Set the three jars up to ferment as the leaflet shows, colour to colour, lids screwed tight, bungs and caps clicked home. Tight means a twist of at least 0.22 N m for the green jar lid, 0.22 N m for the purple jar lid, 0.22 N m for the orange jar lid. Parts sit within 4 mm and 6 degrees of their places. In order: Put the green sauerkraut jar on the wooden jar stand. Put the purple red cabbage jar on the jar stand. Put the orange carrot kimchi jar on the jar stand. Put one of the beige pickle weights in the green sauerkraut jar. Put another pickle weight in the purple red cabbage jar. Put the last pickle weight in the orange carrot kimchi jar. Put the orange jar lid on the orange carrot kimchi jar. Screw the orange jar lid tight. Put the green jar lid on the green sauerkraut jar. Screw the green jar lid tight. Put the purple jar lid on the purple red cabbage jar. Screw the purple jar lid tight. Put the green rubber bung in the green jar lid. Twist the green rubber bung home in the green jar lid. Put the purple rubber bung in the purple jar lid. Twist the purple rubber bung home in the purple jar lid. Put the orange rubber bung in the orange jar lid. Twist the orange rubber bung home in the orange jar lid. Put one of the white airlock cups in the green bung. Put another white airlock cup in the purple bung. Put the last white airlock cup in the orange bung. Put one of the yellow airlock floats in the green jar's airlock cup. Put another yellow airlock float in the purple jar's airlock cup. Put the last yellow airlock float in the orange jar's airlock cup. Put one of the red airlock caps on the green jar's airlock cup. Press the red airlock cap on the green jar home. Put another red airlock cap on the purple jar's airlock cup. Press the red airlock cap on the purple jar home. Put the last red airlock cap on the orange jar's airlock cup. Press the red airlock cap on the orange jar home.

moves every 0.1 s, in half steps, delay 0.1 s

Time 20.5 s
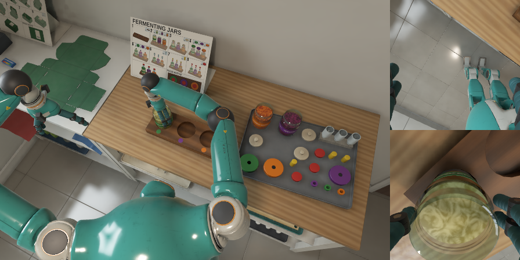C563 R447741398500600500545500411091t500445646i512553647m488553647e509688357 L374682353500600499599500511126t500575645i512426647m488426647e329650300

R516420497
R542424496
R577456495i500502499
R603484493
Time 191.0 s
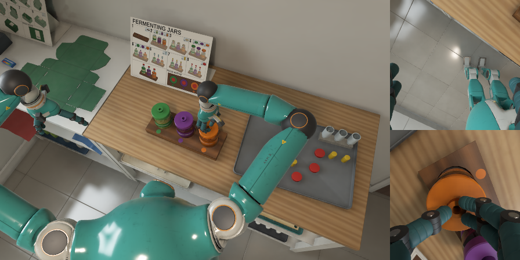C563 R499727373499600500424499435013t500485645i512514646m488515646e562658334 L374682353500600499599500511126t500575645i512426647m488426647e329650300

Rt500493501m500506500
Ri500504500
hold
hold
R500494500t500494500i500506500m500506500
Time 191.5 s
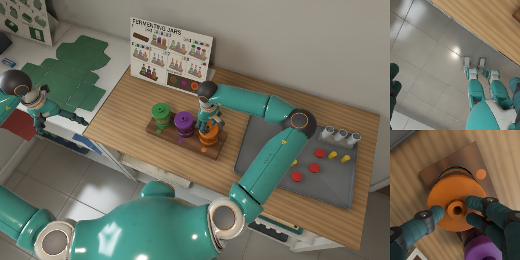C563 R499728373500600500424500435026t500478646i512521646m488521646e562658334 L374682352500600499599500511126t500575645i512426647m488426647e329650300

R500476500t500490500i500510500m500510500
R513462499
R546464494
R579478489
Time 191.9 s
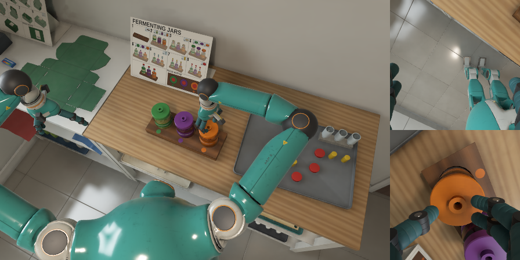C563 R501722373499600500424500435043t500469646i512529647m488530646e565656330 L374682353500600499599500511126t500575645i512426647m488426647e329650300

R600496486500498500500
R608510485
R610516484
R606516485
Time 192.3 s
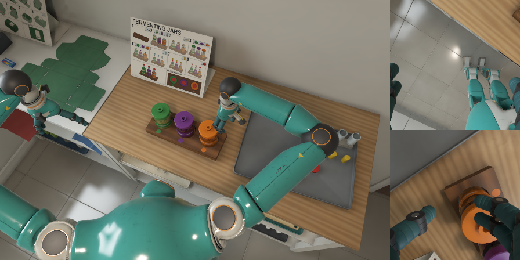C563 R523722370499600500424500434046t500468646i512531647m488531646e577658315 L374682353500600499599500511126t500575645i512426647m488426647e329650300

R609516486
R607516487500498500500
R606516485
R608516485
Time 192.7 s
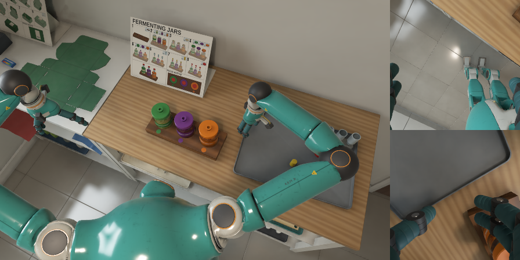C563 R546725367499600500425500434046t500468646i512531647m488531646e584660301 L374682352500600499599500511126t500575645i512426647m488426647e329650300

R609516486
R609516486
R609516486500498500500
R607516487
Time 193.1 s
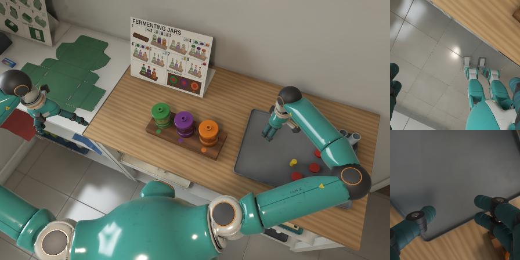C563 R570728363500600500425500434046t500468646i512531647m488531646e587660290 L374682352500600499599500511126t500575645i512426647m488426647e329650300

R609516486
R608516485
R608516485
R604514486
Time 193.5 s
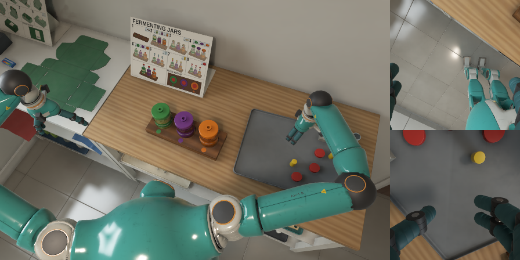C563 R593732360499600500426499433046t500468646i512531647m488531646e587660287 L374682353500600499599500511126t500575645i512426647m488426647e329650300

R597514490
R582512490501498497500
R558508492
R536506496
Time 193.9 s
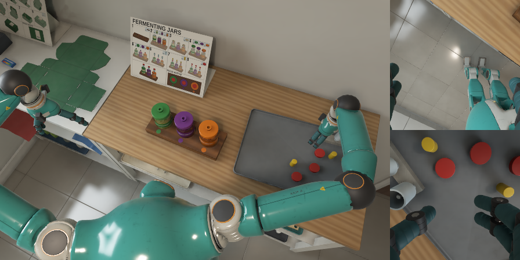C563 R612734357500600500426500432046t500468646i512531647m488531646e587661289 L374682353500600499599500511126t500575645i512426647m488426647e329650300

R515504499500500500500
hold
hold
B500499501
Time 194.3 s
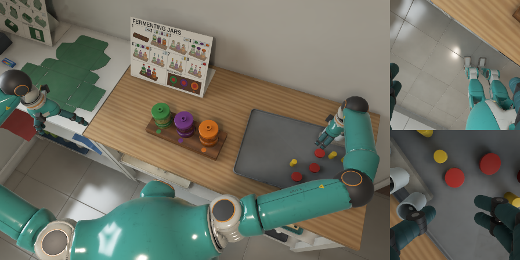C563 R616735357500600500426500432046t500468646i512531647m488531646e587662290 L374682353500600499599500511126t500575645i512426647m488426647e329650300

B500494503
B499486507
R504502500 B499478512
B499473516
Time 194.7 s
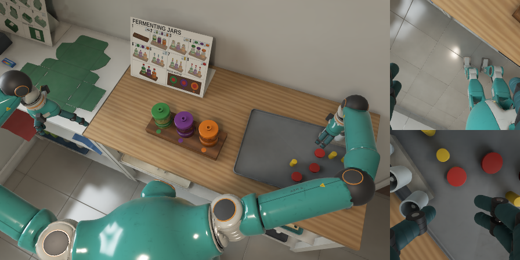C563 R617734360500600500427500431046t500468646i512531647m488531646e592662292 L375682352500600499599500513126t500575645i512426647m488426647e333650298

B499470517
B499471516
B499476513
B499483510
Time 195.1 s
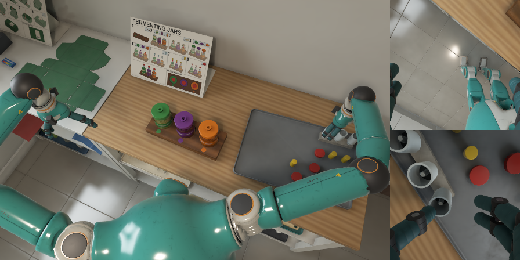C563 R626735368500600500431500428046t500468646i512531647m488531646e602662300 L385682349500600499598500517126t500575645i512426647m488426647e344650293

B500491506
hold
hold
hold
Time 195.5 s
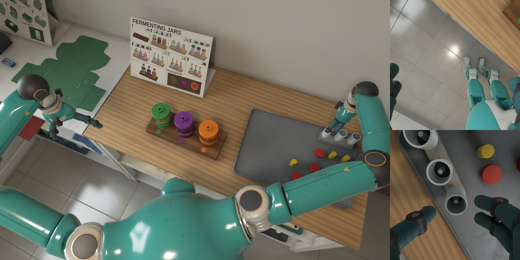C563 R627735371500600500432500427046t500468646i512531647m488531646e604662302 L387682348500600499598500519126t500575645i512426647m488426647e346650292

hold
hold
hold
hold
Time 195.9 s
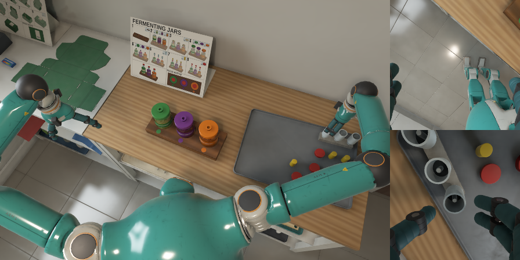C563 R627735371500600500432500427046t500468646i512531647m488531646e604662302 L386682348500600499598500519126t500575645i512426647m488426647e346650292

R498502501t500501500i500499500
R499512503t500503500i500498500m500498500
R500524504t500510498i500493499m500493499
R500532504t500504499i500497500m500497500
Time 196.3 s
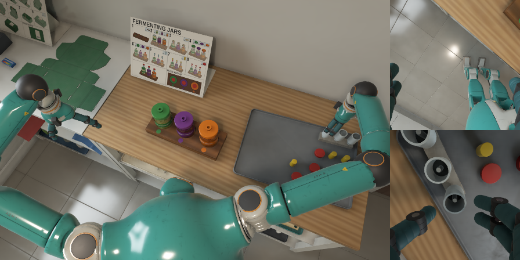C563 R627737372500600500432500427044t500470646i512530647m488530646e604662303 L386682348500600499598500519126t500575645i512426647m488426647e346650292

R499536503t500499500i500501500m500499500
R498536501i500503501m500502501
R500534500
R500528500i500501500
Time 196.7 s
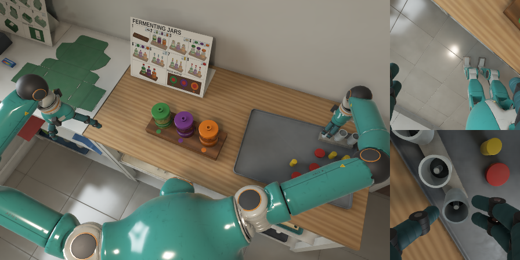C563 R627744372500600500432500427041t500471645i512529647m488528647e604664305 L386682348500600499598500519126t500575645i512426647m488426647e346650292

R500518500
R500510500
R500504500
hold
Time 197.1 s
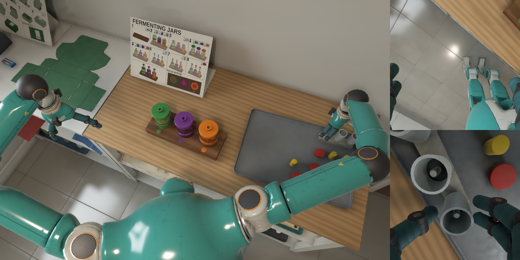C563 R627748372500600500432500427042t500470645i512529647m488529647e604664306 L386682348500600499598500519126t500575645i512426647m488426647e346650292

Rt500504500i500496500m500495500
Rt500505500i500495500m500494500
hold
Rt500505500i500495500m500494500
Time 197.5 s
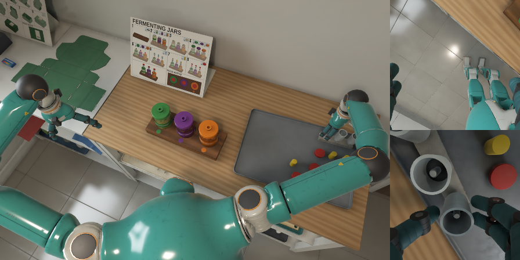C563 R627748372500600500432500427033t500475645i512525647m488524647e604664306 L386682348500600499598500519126t500575645i512426647m488426647e346650292

Rt500504500i500495500
Rt500503499i500497499m500496499
Rt500515495i500489497m500488496
Rt500524490i500483494m500481493
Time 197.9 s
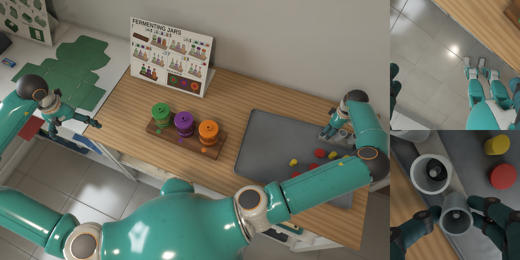C563 R627748372500600500432500427027t500477645i512522646m488521647e604664306 L386682348500600499598500519126t500575645i512426647m488426647e346650292

Rt500523490
Rt500522491i500483494m500481493
Rt500519492i500485495m500483494
Rt500518493
Rt500517494i500486496m500484495
R500496500
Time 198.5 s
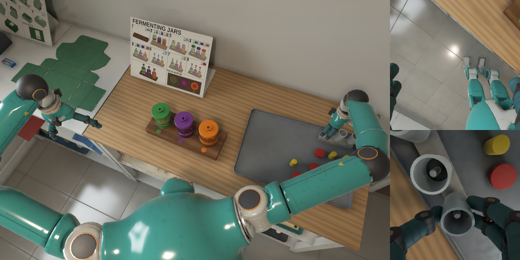C563 R627748372500600500432500427025t500479645i512521646m488521646e604664306 L386682348500600499598500519126t500575645i512426647m488426647e346650292

R500478500
R498456501
R488428502500492500500t500517494i500488496m500486495
R474410504500484500500t500516494
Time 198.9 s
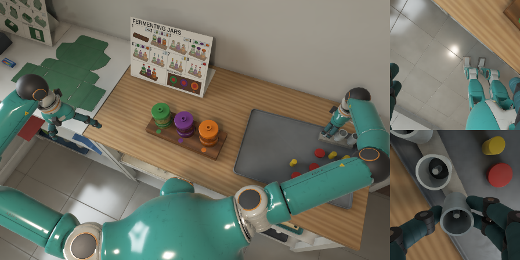C563 R627741372500600500432500426025t500479645i512521646m488520647e604662303 L386682348500600499598500519126t500575645i512426647m488426647e346650292

R443422509498480501500t500515495i500489497m500487496
R414448511498478501500t500514495m500488496
R396470514500478500500i500490497
R392480515500478500500
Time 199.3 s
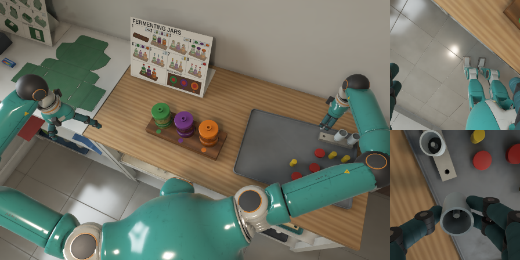C563 R612727374500600500444500417025t500479645i512521646m488520647e604660301 L386682348500600499598500519126t500575645i512426647m488426647e346650292

R390484514500478500500
R388486515498478501500t500513495m500489496
R389486517498478501500
R391486516501478502500
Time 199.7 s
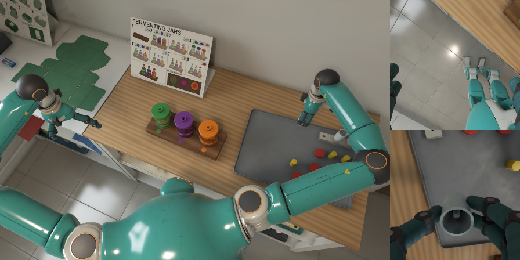C563 R589723378501600500458500409025t500478645i512521646m488521647e603660306 L386682348500600499598500519126t500575645i512426647m488426647e346650292

R390486514501478502500
R390486514498478501500t500514495m500488496e477500552
R391488516500478500500e473496557
R391486516500478500500
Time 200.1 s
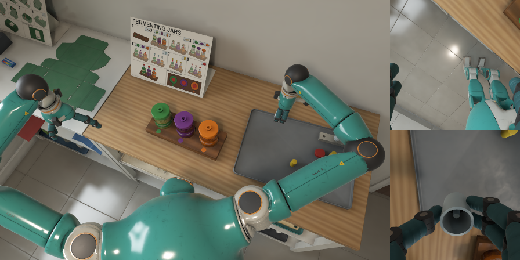C563 R565720381500600500474500403025t500479645i512521646m488521646e598661317 L386682348500600499598500519126t500575645i512426647m488426647e346649292

R390486514500478500500
R390488514499478503500
R391486516501478502500
R389486517500478500500
